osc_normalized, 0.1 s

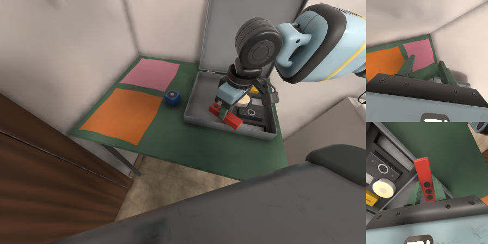R 436 -225 96, 1 0 -100, -48 88 0, 29. L 729 93 397, 62 -9 -78, 42 -81 42, 59. Base. Camera 215 -19 417, 56 -15 -81, -27 -96 0

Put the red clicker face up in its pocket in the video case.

[-0.026, -0.084, -0.001, 0.008, -0.003, 0.121, 0.58, 0.000, 0.000, 0.000, 0.000, 0.000, 0.000, -0.08, 0.000, 0.000, 0.000]
